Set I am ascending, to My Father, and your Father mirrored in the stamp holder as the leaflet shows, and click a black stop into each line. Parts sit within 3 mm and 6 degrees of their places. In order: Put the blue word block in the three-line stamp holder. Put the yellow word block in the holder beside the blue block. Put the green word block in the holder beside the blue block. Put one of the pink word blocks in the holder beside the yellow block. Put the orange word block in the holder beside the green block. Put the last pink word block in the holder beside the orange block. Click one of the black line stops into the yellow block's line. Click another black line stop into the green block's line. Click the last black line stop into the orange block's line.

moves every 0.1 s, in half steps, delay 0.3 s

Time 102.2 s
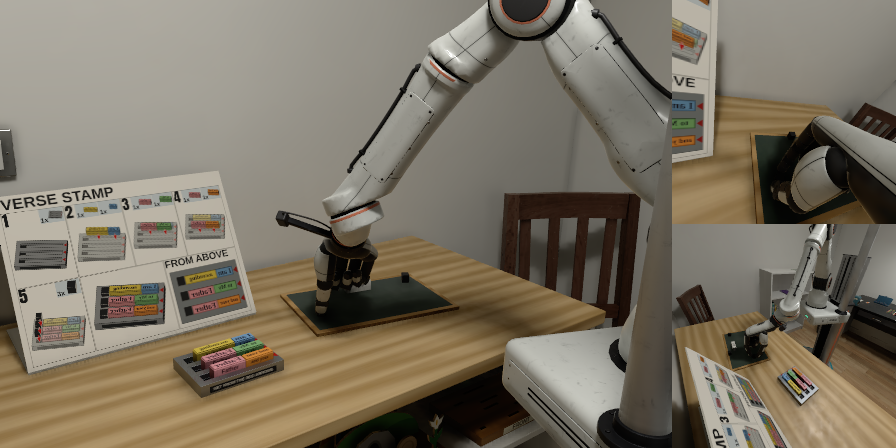C517 R497628539482598510514493599005t521548676i522585678m509562605r486557594l469555584e565487465

Rt502523492i503479492m500500495r500500496l501501497
Rm500500496r500501496l501501497
Rt502522493i503480493m500500496r500501496l500501497
R502496500t502521493m500500496r500501496l500501497
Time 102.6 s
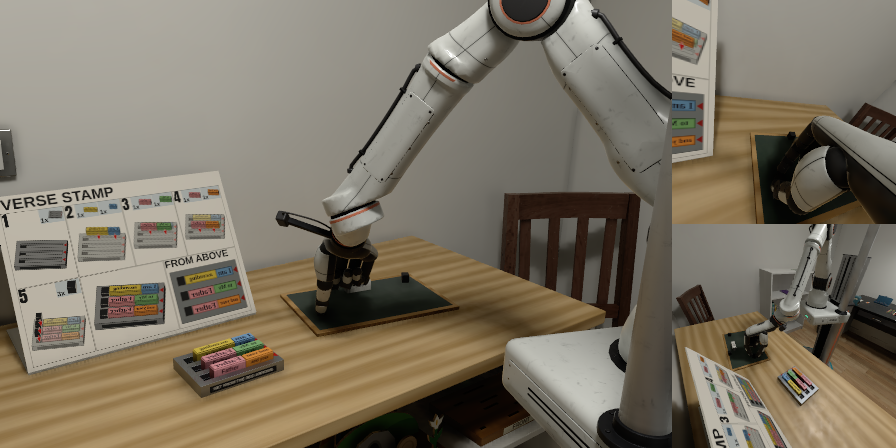C517 R497628539482598510514493599002t521549676i523582677m509562600r486557589l470556580e565487465

R502486500
R502474498t502519494i503482493m500500496r499501497l500501497
R502460498t502517495i503483494m500501496r499501497
R499450494500498500500t502516495i503484494r500502498l500501498
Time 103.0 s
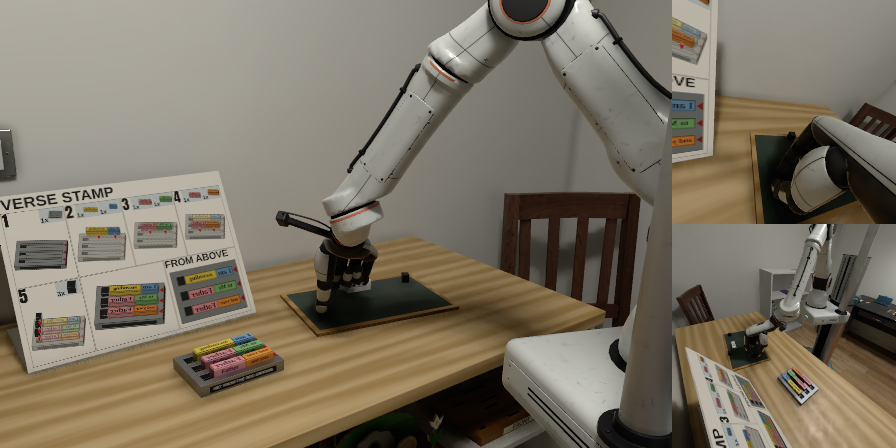C517 R497628539482598510514493599002t521549676i522582678m509562594r486558584l470558576e565487465

R481440478504492501500i502485495m500501498r500502498
R458438456509484504500t502515495i502486495r500502499
R435444437511478506500
R422456425511476504500
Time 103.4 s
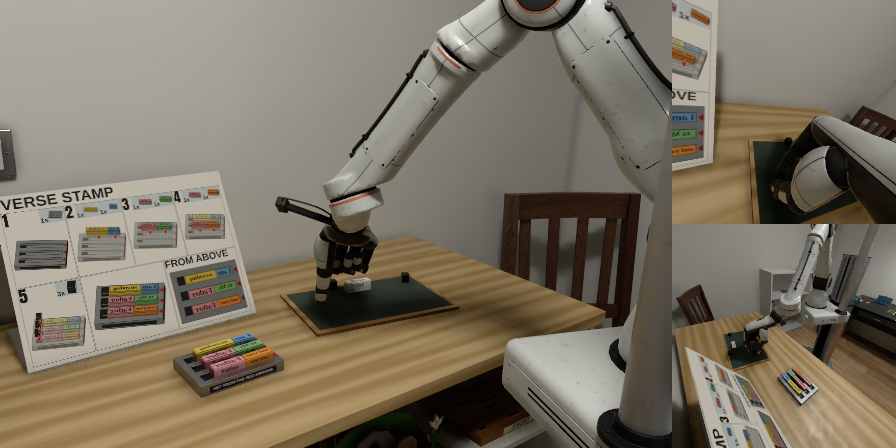C517 R496620539482598510514493599003t521549676i523582678m509563590r486559580l469559573e569484462

R414470417509472502500
R414484415507470503500
R413492413502468502500t502517495i502485495
R415498412500466500500
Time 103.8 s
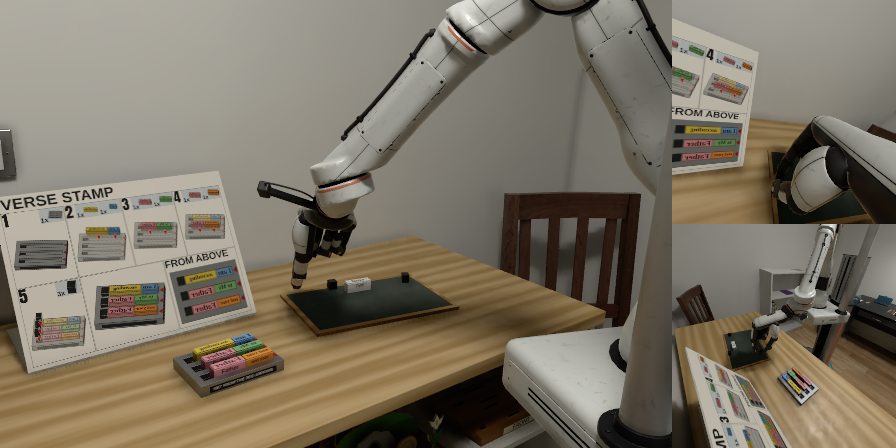C517 R483608527477596515499485599003t521549676i523582678m510564589r486561580l469560572e571480454

R417506414498462498500
R421518413495460495500
R430528423490462494500t502515495
R443538435490466494500
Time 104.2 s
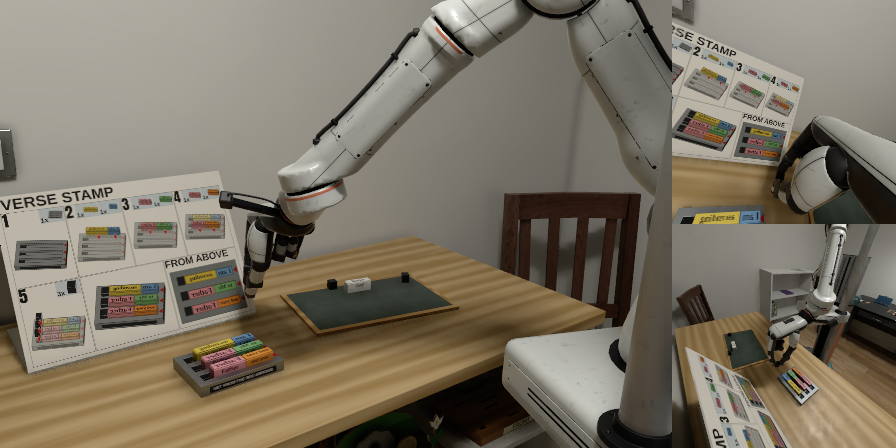C517 R461606506475596511473482594003t521549676i522583678m510564589r486561580l469560572e564482448

R459540452491474496500i502486495
R470538466493480497500t502515496
R481528480494488499500
R491520488496494501500
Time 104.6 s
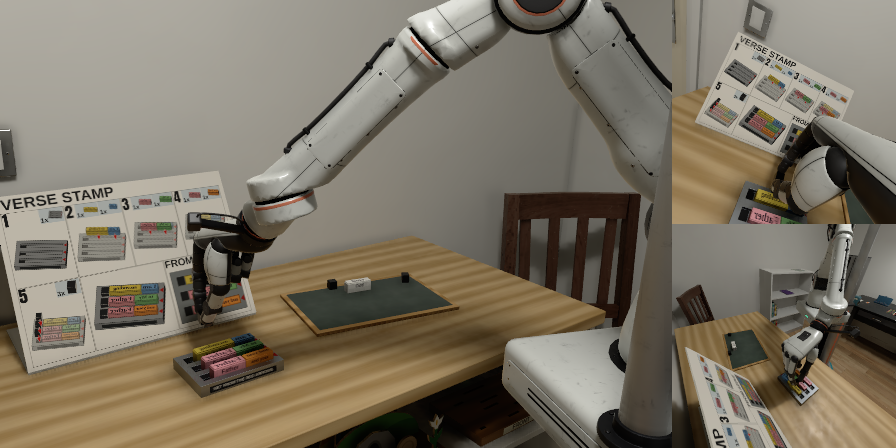C517 R447612491478598501450488586003t521549676i522582678m510564589r486561580l469560572e559486447

R497508497498496500500
R502504498
hold
Rt502514496i502488496
